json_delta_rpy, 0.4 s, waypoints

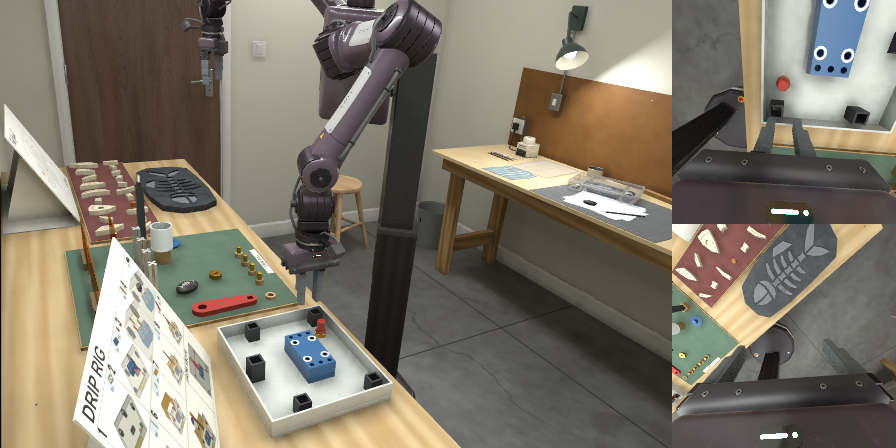R 503 -183 393, 0 0 -100, 0 -100 0, 110. L 69 502 76, 0 0 -100, 81 58 0, 24. Base. Camera -58 1468 655, 8 -92 -39, -99 -12 8

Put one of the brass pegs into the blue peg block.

{"right": {"position": {"x": 0.7, "y": 0.5, "z": -0.3}}, "left": {"position": {"x": 105.2, "y": -105.9, "z": 4.6}, "rotation": {"roll": 0.1, "pitch": -0.3, "yaw": -0.5}}, "base": {"forward": 0.0, "left": -0.1, "turn_left": 0.0}}
